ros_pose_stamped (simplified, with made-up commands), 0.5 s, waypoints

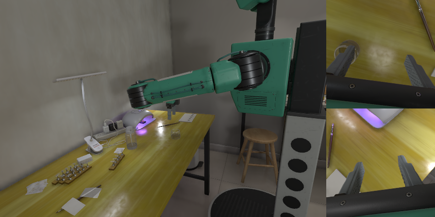R 707 -252 885, 34 62 -71, 88 -48 0, 60. L 531 45 867, 8 3 -100, 28 -96 -1, 88. Base. Camera -62 921 1234, 57 -77 -29, -81 -58 -7
right_pose: {position: {x: 0.7069, y: -0.2515, z: 0.8850}, orientation: {x: -0.795, y: -0.470, z: -0.329, w: 0.197}}
right_gripper: {position: 0.0596}
left_pose: {position: {x: 0.5307, y: 0.0454, z: 0.8672}, orientation: {x: -0.989, y: -0.143, z: -0.041, w: 0.010}}
left_gripper: {position: 0.0877}
base: {forward: 0.0000, left: 0.0000, turn_left: 0.000}

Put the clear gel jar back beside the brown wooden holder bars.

right_pose: {position: {x: 0.7069, y: -0.2516, z: 0.8852}, orientation: {x: -0.795, y: -0.470, z: -0.329, w: 0.197}}
left_pose: {position: {x: 0.4504, y: 0.1117, z: 0.8614}, orientation: {x: -0.997, y: 0.079, z: 0.000, w: 0.003}}
base: {forward: 0.0000, left: -0.0002, turn_left: 0.000}
